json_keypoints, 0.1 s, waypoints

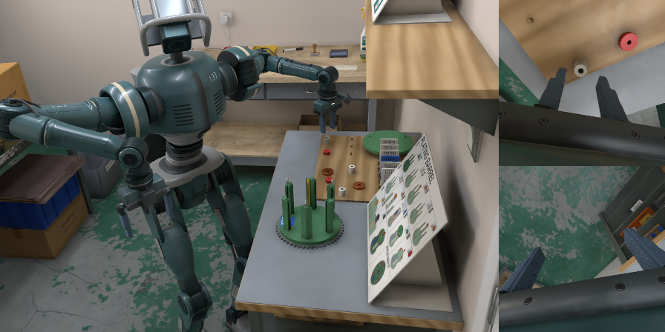R 314 -308 171, 0 0 -100, 0 100 0, 110. L 136 541 79, 0 -1 -100, 1 -100 1, 42. Base. Camera 1310 -680 905, -71 50 -50, 62 78 -8
{"right": {"points": [313.9, -308.4, 290.6, 314.0, -373.3, 170.6, 314.0, -243.3, 170.6]}, "left": {"points": [136.2, 541.5, 198.8, 136.1, 509.6, 79.0, 135.7, 571.6, 78.5]}, "base": [0.0, 0.0, 0.000]}

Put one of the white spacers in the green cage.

{"right": {"points": [314.0, -308.5, 290.3, 314.0, -373.5, 170.3, 314.0, -243.5, 170.3]}, "left": {"points": [133.1, 545.6, 197.1, 133.2, 514.5, 77.1, 133.1, 576.6, 77.1]}, "base": [0.1, -0.2, 0.000]}
